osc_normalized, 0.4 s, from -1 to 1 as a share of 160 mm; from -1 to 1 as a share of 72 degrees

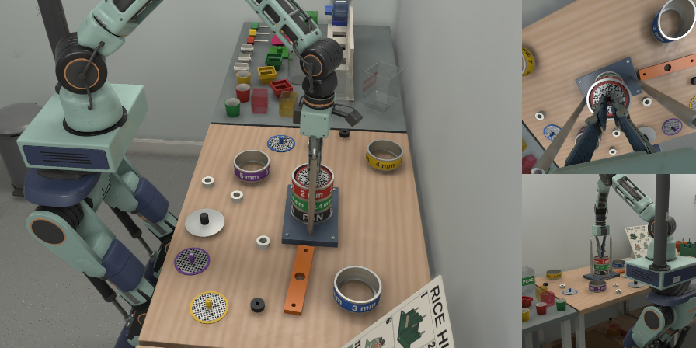R 553 -42 153, -1 1 -100, -12 -99 0, 11. Base. Camera 568 -1011 934, -11 76 -64, 99 12 -2

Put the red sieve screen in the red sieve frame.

[-0.003, -0.004, -0.135, -0.007, 0.000, 0.000, 0.65, 0.000, 0.000, 0.000]
